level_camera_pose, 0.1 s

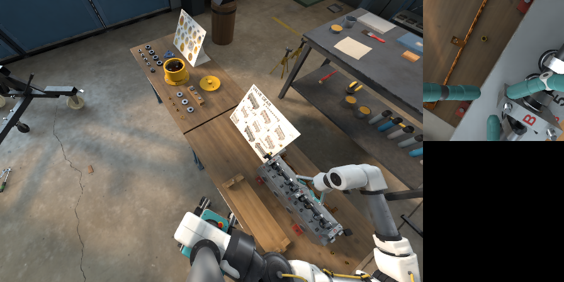R 487 839 153, 9 99 7, -84 11 -54, 34, tips 0 -23 167, 21 12 167, -21 12 168. Base. Camera 1008, -1 90 44, 100 1 0
R622710288509599507416511446034t500500500i500500500m500500500 B500500500

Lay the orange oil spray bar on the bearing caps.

R622706288i501500500
